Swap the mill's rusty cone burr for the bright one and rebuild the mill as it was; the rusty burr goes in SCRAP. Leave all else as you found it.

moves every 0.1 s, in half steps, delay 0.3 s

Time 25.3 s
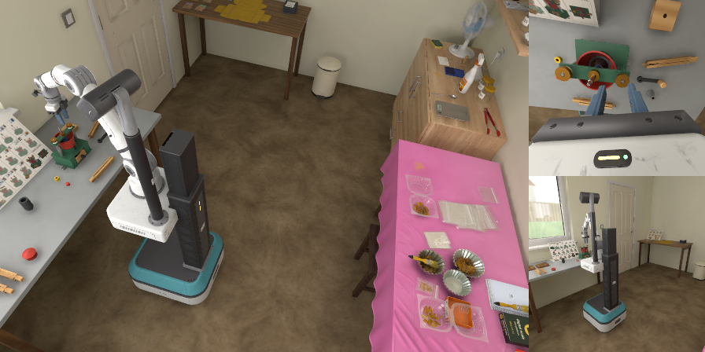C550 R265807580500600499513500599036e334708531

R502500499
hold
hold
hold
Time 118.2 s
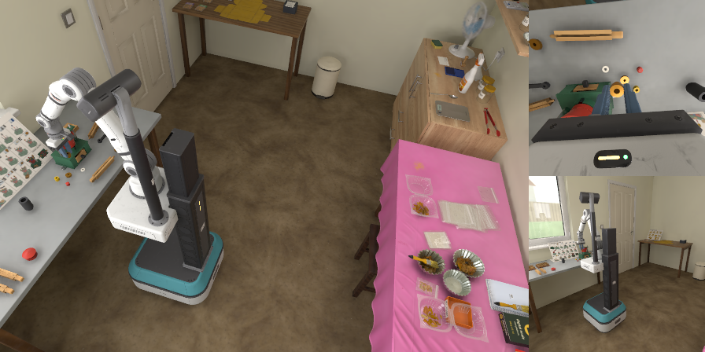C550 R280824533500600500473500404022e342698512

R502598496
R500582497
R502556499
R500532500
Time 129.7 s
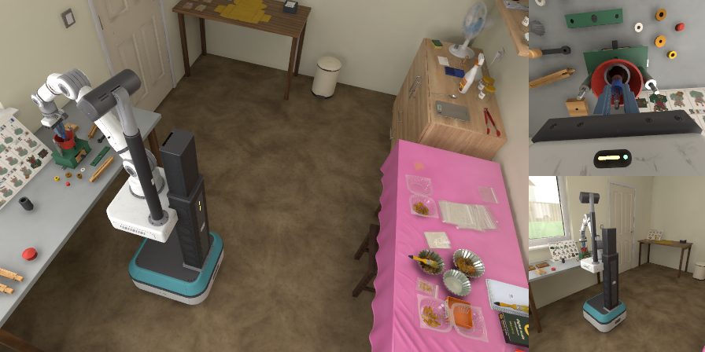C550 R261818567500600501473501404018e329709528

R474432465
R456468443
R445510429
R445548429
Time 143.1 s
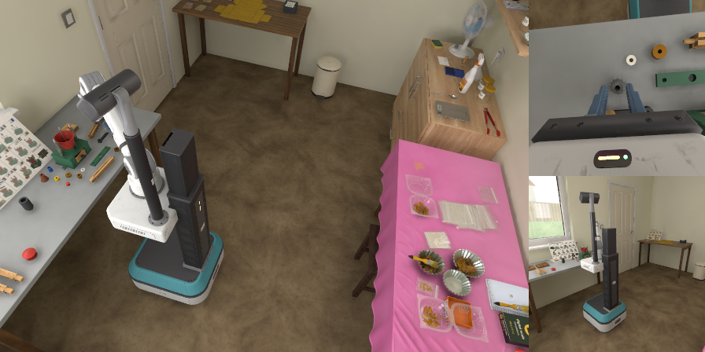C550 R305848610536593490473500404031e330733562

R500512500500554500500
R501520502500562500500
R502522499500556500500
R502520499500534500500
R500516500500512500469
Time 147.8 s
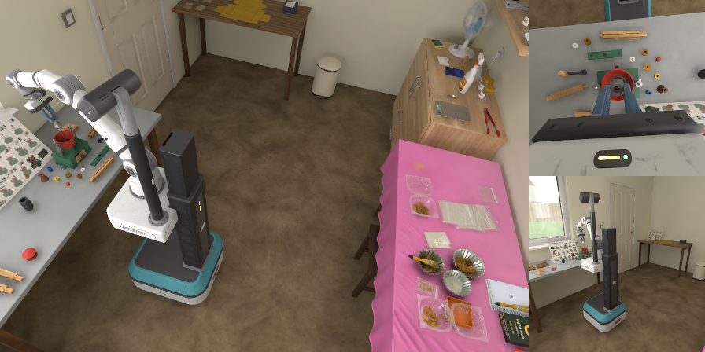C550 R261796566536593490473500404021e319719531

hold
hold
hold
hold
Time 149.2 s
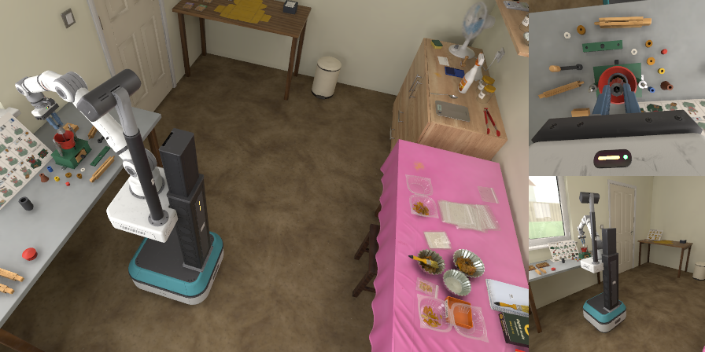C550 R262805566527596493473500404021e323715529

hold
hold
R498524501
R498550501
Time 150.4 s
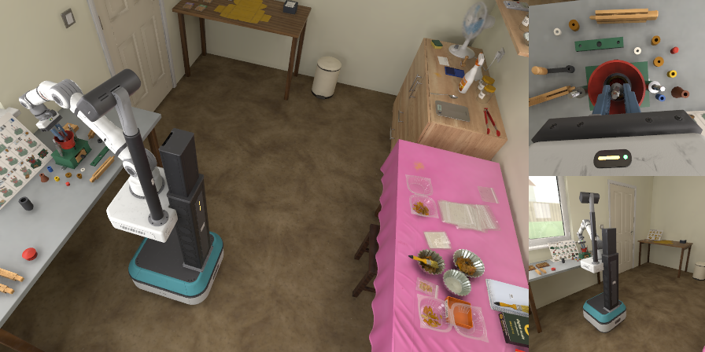C550 R261825567536593490473500404021e313727534

hold
R500516500
R500532500
R503536500
R503524500
R500512500
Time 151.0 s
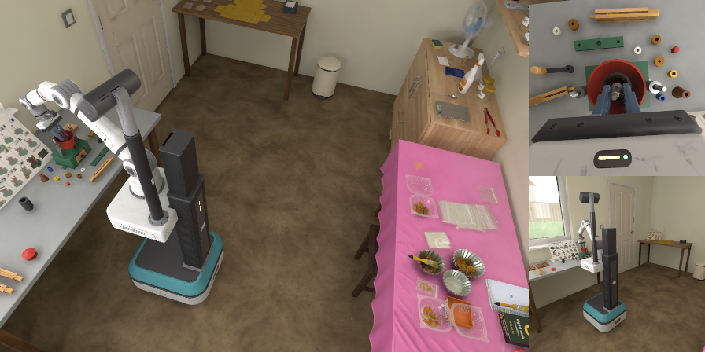C550 R261827567536593490473500404021e312728535

hold
hold
R500504500500500500510
hold
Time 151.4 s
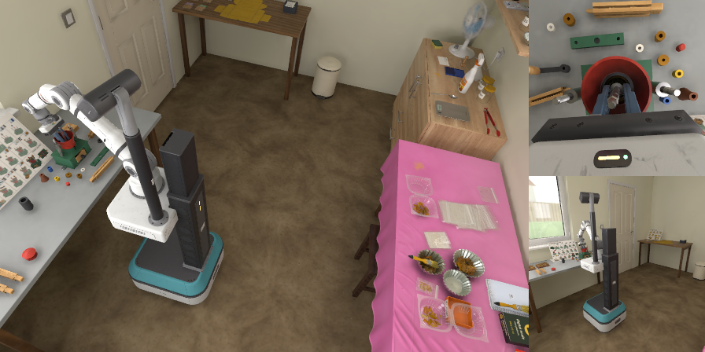C550 R261832567536593490473500404021e311731535

hold
hold
hold
hold
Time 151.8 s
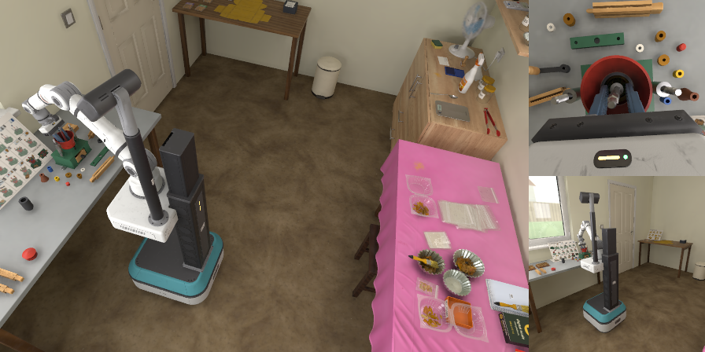C550 R261833567537592490473500404031e310731536

R500480500
R500458500
R500434500
R502422499
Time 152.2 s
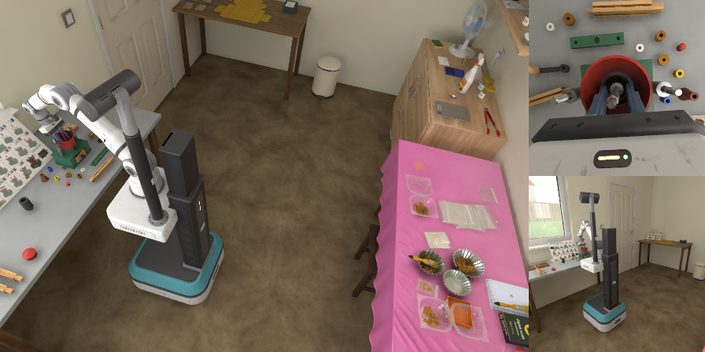C550 R261833567537593490473500404031e310731536

R500414500
R499412498
R495414494500500503500
R487422482502500506500
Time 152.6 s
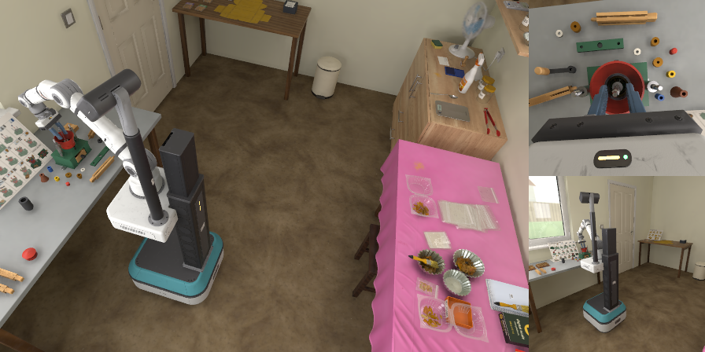C550 R261821567536593490473500404031e314726534

R467448459505500516500
R448484434506500525500
R444520424509500528500
R446548430507500527500
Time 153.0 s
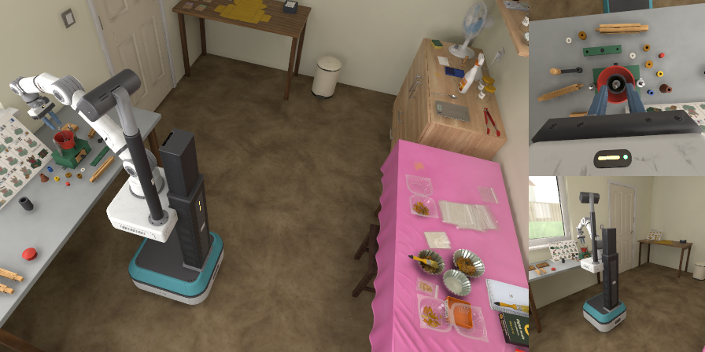C550 R259803565534594491473500404031e318719530

R454570442507500522500
R461584451504500519500
R469592461505500516500
R476596471502500513500
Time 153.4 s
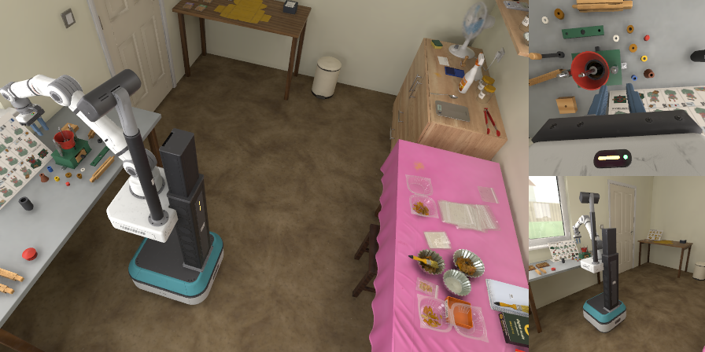C550 R249805551516599496474500404031e320714522

R483600477503500510500
R487600482
R492598489501500504500
R495592494501500504500
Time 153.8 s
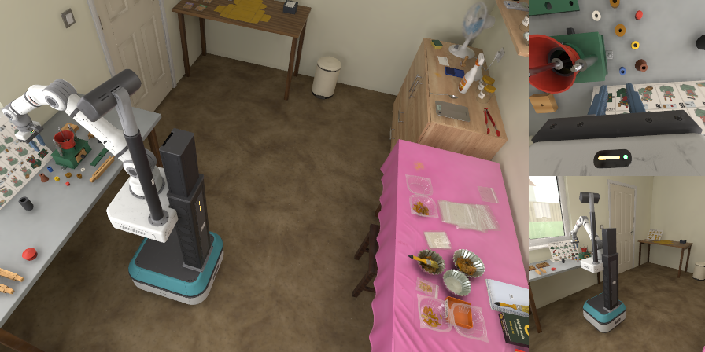C550 R242824542505600499473500404031e315718519

R499568498
R500542497
R500520500
hold
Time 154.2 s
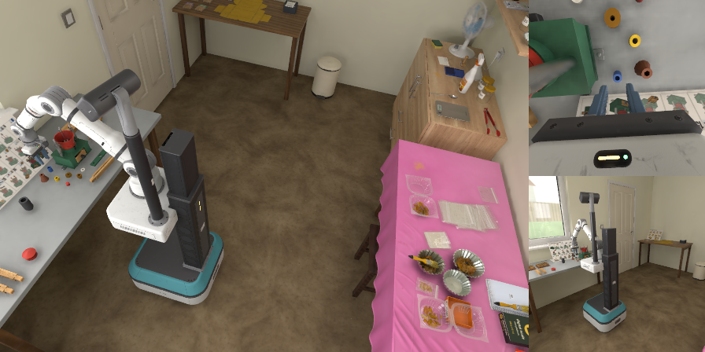C550 R240845539501600500473500404031e308726519

hold
hold
hold
R501514502
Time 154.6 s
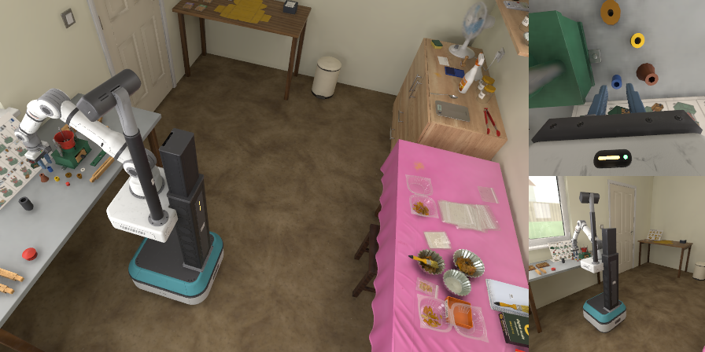C550 R239851539500600500474500404031e305729520

R501528502
R501532502
R500524500
hold
R502504499
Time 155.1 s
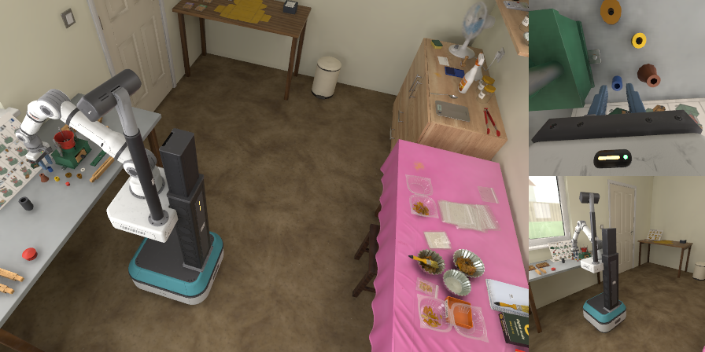C550 R240854539500600500473500404031e304731520

R502500499
R500500500500500500469
hold
hold
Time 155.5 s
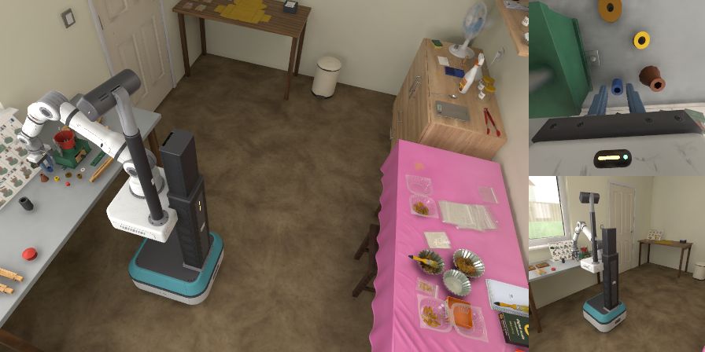C550 R240857539500600500473500404031e303733521

hold
hold
hold
hold
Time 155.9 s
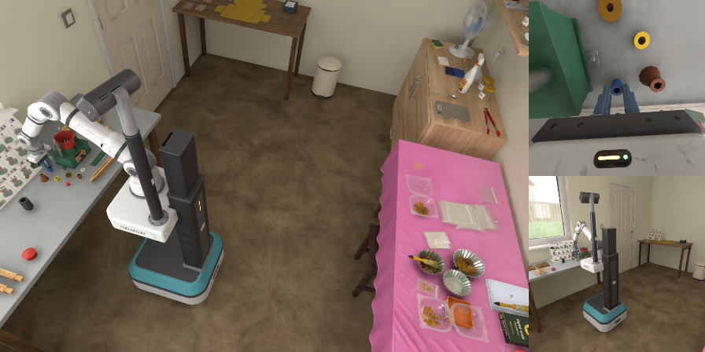C550 R239857539500600500473500404019e303733521

hold
R502478499
R500454500
R501424502
R502406503
R505394506
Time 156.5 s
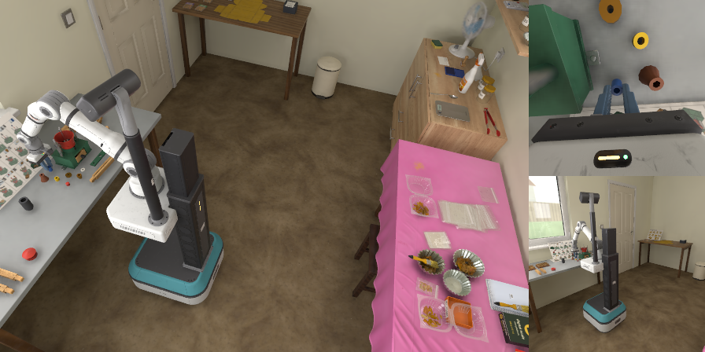C550 R240854539500600500473500404018e304732521

R508392507
R508394511
R511394514
R515396521
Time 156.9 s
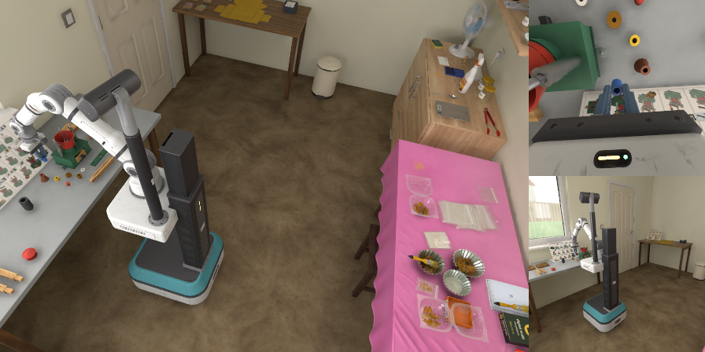C550 R240834540500600500473500404018e311722519

R521398525
R525400531
R529404539
R537414550
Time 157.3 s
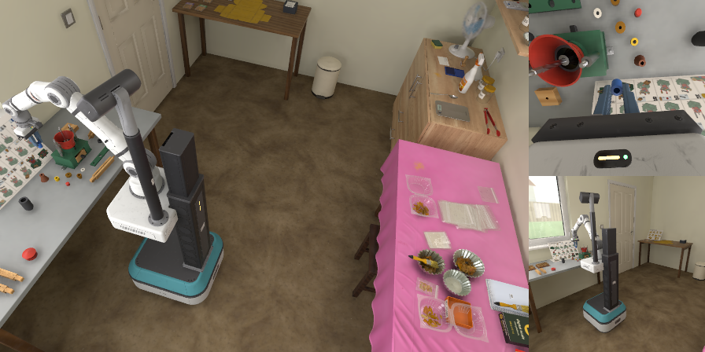C550 R243812544500600500473500404018e321713518

R546428558
R553450568
R555476571
R542508556
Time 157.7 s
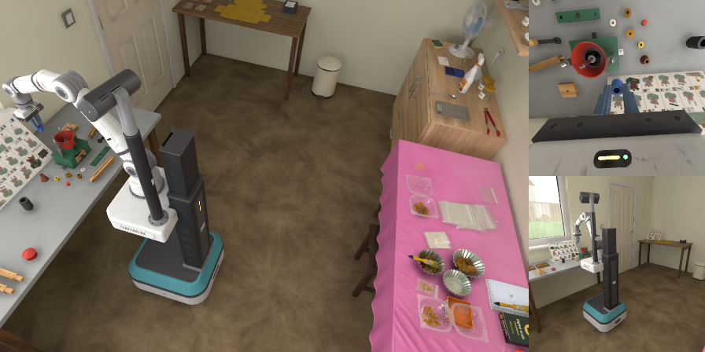C550 R250793553500600500473500404018e330706519

R525526534
R510524513
hold
hold
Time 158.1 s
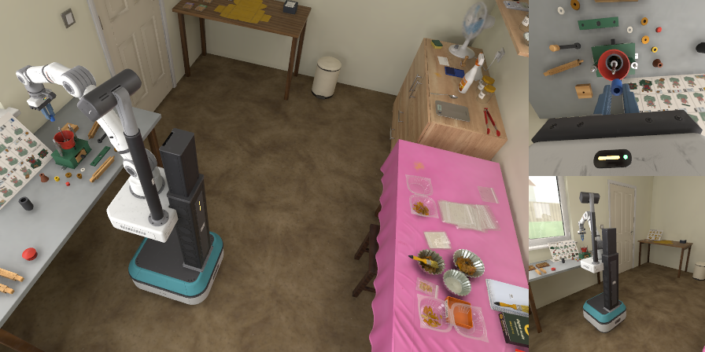C550 R259790566500600500473500404018e337703523

hold
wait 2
R502516499
R503534500
R503550500
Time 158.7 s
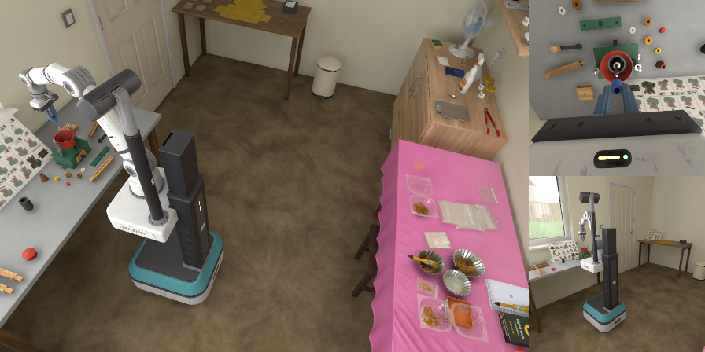C550 R260792567500600500473500404018e337703523

R500556500
R500546500
R500530500
R502512499
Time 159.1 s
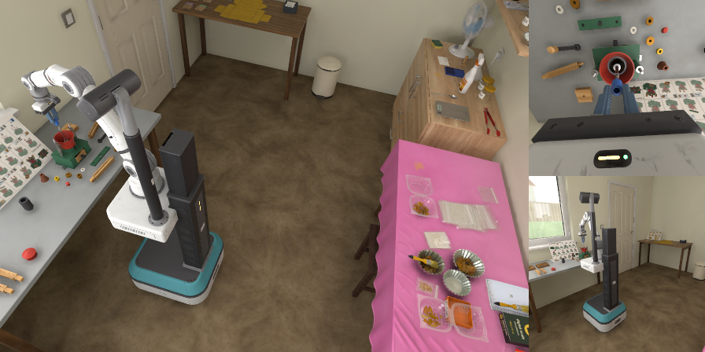C550 R260798567500600500473500404018e335704524

R502504499
hold
hold
R504504499502500509500
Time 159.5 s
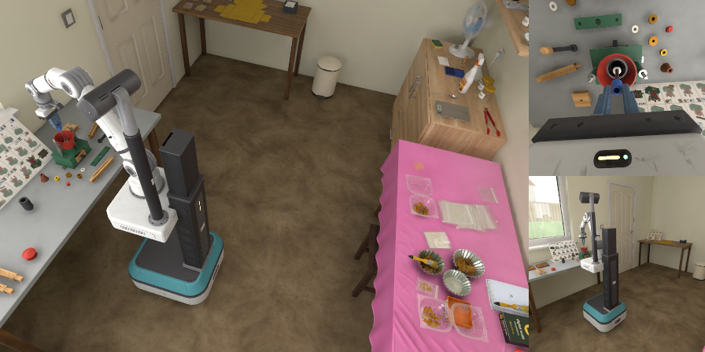C550 R260805567500600500473500404018e333706525

R508508497504500515500
R508508497504502512500
R503510500
R498514501500500500500
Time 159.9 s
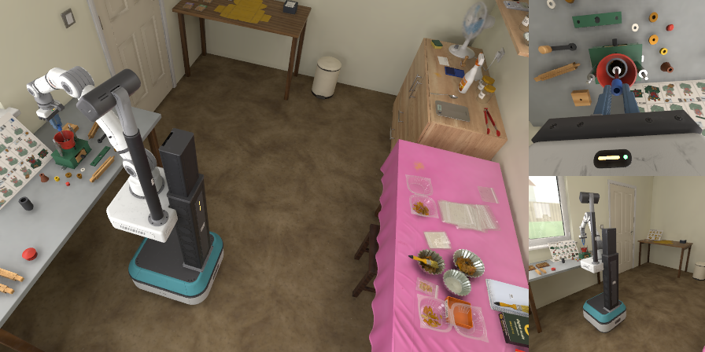C550 R261806567496600501474500404018e334705525

R498514501
R497512500498500491500
R494510502496500485500
R494508502496500488500
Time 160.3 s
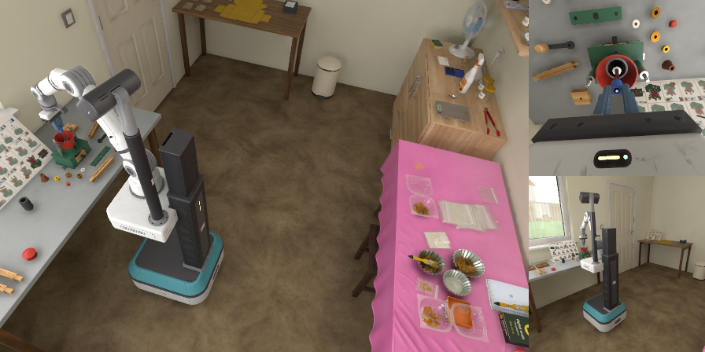C550 R261808567493600502473500404018e336704525

hold
R502498499
hold
R498502501
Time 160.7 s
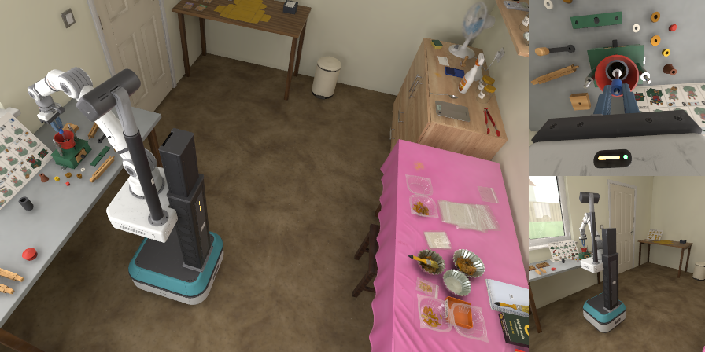C550 R260811567501600500473500404018e332707526

R500518500
R500538500
R500558500
R500564500
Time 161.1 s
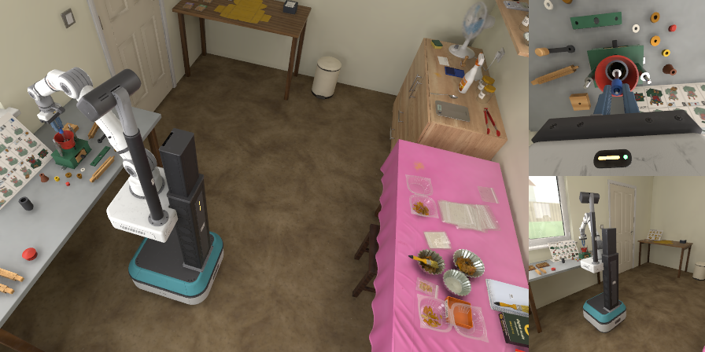C550 R260811567500600500473500404018e331708527

R500552500
R500532500
R502514499
hold
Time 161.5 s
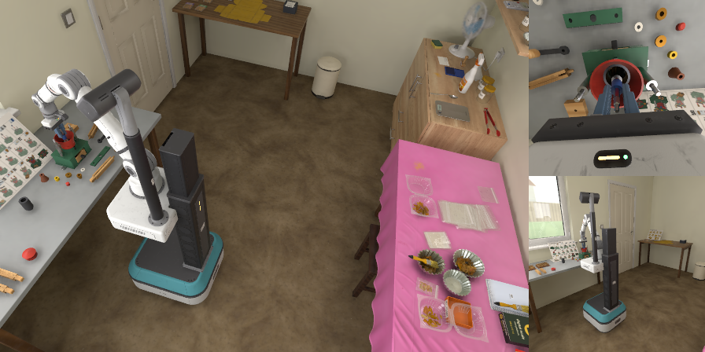C550 R260823567500600500473500404018e328711529

hold
R500500500500500500513
hold
hold
hold
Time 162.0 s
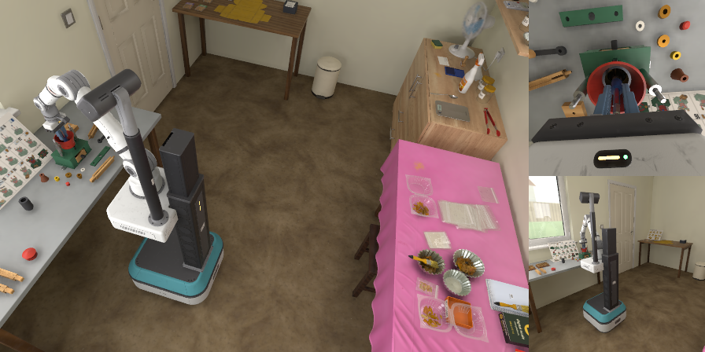C550 R260826567500600500473500404018e326713530

hold
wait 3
R500480500
R500458500
R500434500
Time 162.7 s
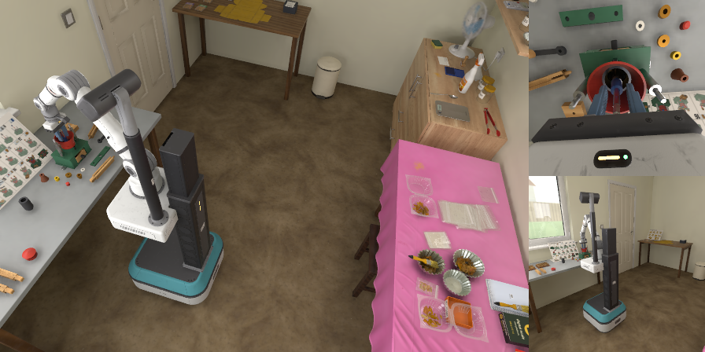C550 R260826567500600500473500404031e326713530

R502420499500498500514
R503412500500496500500
R511416502500488500500
R535438504500456500500
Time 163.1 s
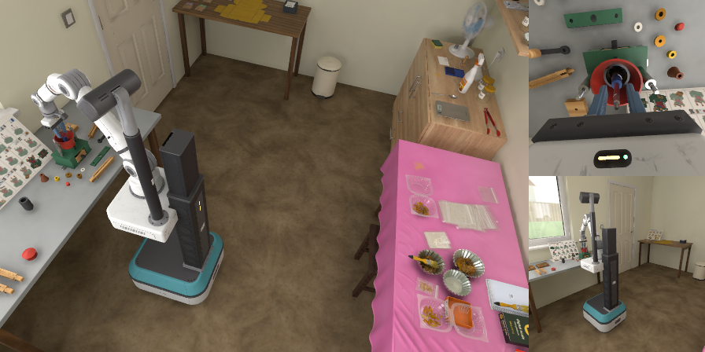C550 R260818567500600500473500404031e329710528

R562464506499422498500
R576496506499404498500
R579522506500400500500
R576550506500402500500
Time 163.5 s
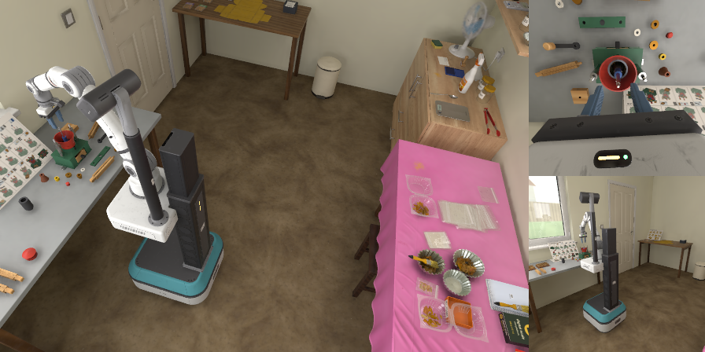C550 R263801567500600500487500401045e337704524

R572566506500406500500
R564582505499418498500
R552590504500432500500
R542598503500446500500
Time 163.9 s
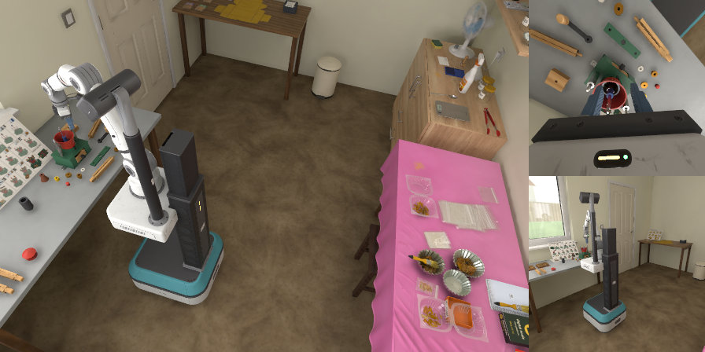C550 R280805568500600500555500416045e346699523

R532600503500458500500
R524602502500468500500
R517602500500478500500
R512600499500486500500
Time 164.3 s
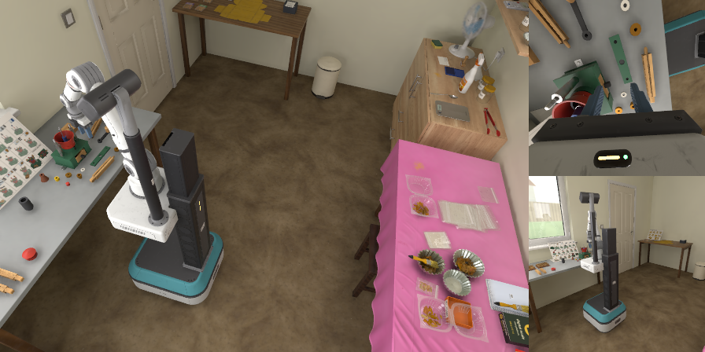C550 R291824570500600500589500454045e344701528

R507592502500490500500
R504568502
R503542500
R502520499
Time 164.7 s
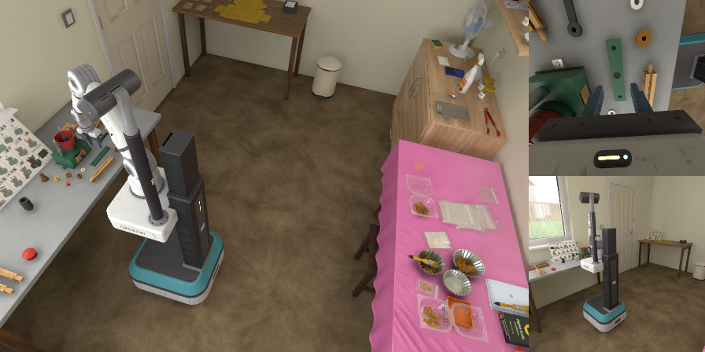C550 R295845570500600500596500471045e335710537

hold
hold
hold
hold
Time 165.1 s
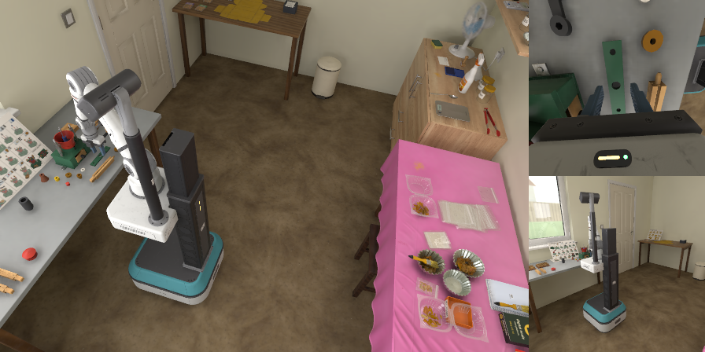C550 R296856570500600500596500473045e330716542

R497512500
R497524500
R498528501500502500500
R498520501
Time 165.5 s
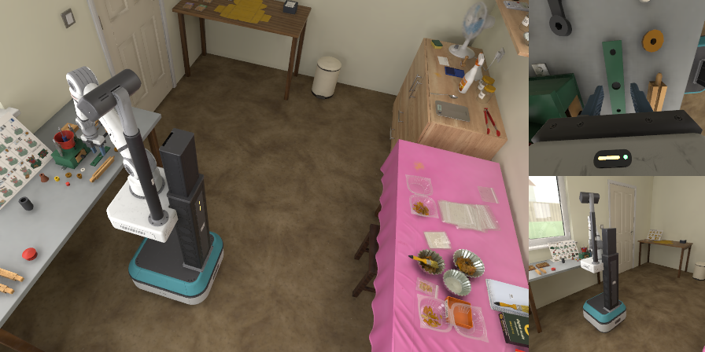C550 R296856570500600500596500473045e330716542

R500512500
hold
hold
R502498499500500500460
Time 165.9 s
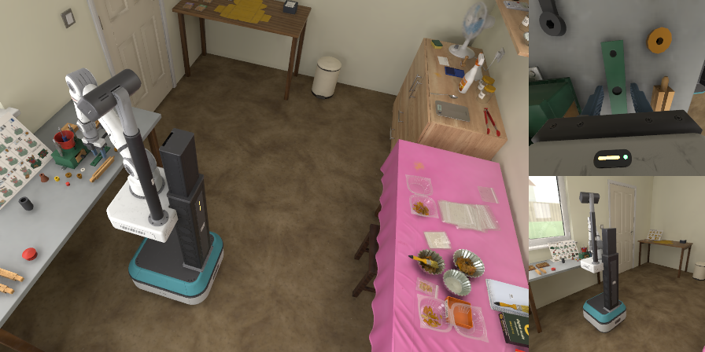C550 R295862570500600500596500472045e327719544

R502498499500500500460
R500500500500500500460
R500500500500500500461
hold
hold
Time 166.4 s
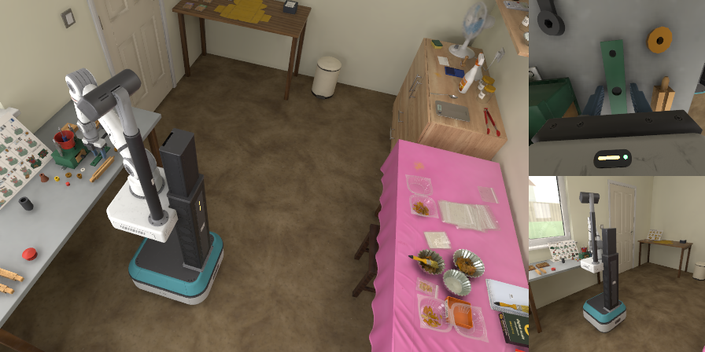C550 R295862570500600500596500472039e327720544

hold
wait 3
R500476500
R498450501
R497418500
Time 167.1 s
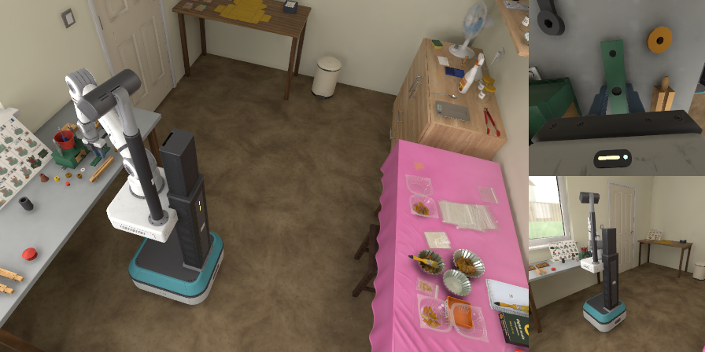C550 R295862570500600500596500472030e327720544

R496396501
R490386500
R486386498
R478388497
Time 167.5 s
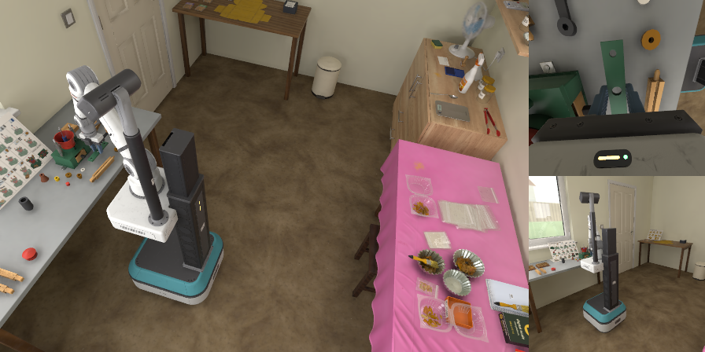C550 R295849570500600500596500472030e332714540

R470388497
R460392497
R450398497
R435408496500498500500
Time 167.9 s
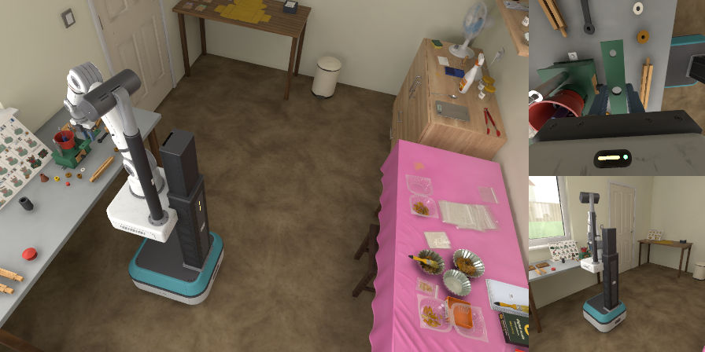C550 R291825570500600500596500472030e343702530

R422420493
R407446492
R402474493
R422508496
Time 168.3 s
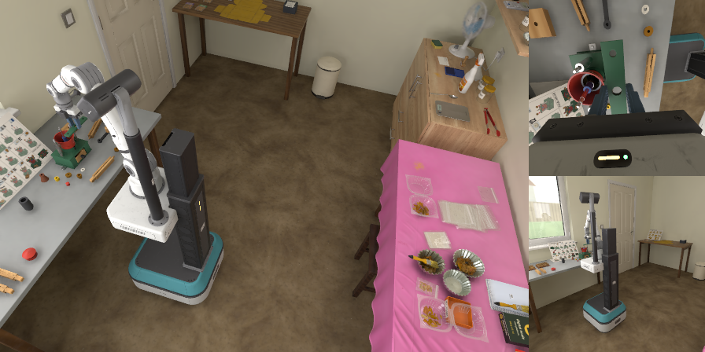C550 R280804569500600500596500473030e346699523

R452528496
R482524499
hold
R500500500
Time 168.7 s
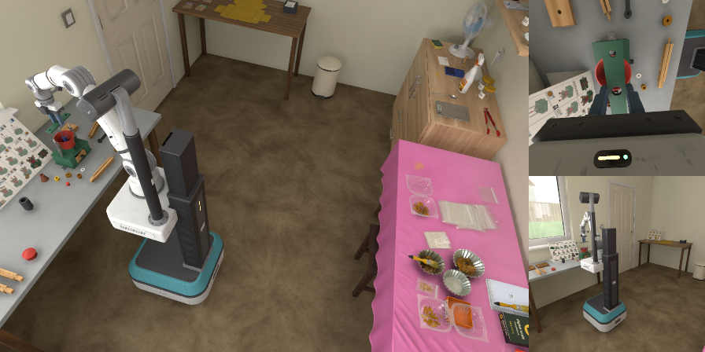C550 R262801567501600500596499473030e337704524

hold
R500502500
R501516502
R503532500
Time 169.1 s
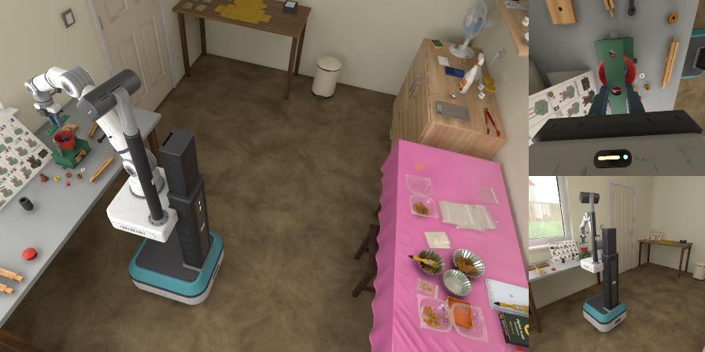C550 R261803567500600500596500473030e334706525

R502546499
R500550500
R500540500
R502528499
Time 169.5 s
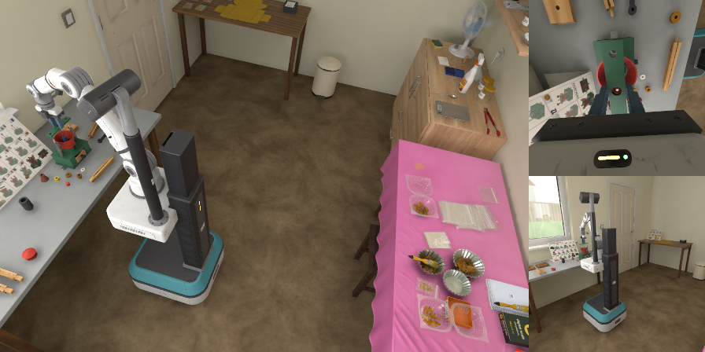C550 R261808567500600500596500473030e333706526

R502512499
hold
hold
hold
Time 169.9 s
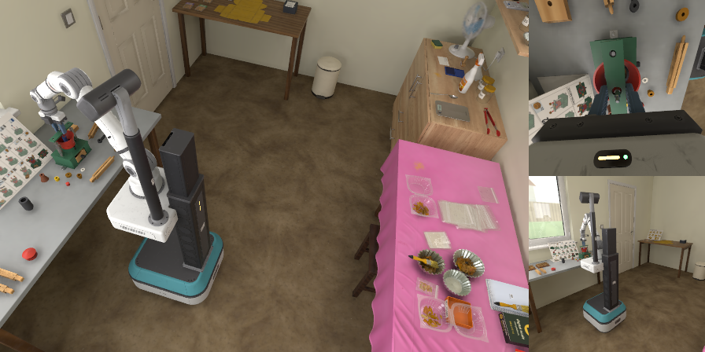C550 R261816567500600500596500473030e330709528

hold
R500510500
R500518500
R500520500
R500516500
hold
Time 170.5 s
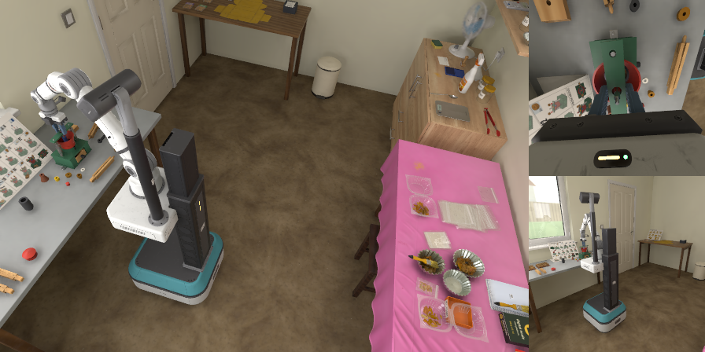C550 R261817567500600500596500473030e330709528

R500502500
hold
hold
R500504500
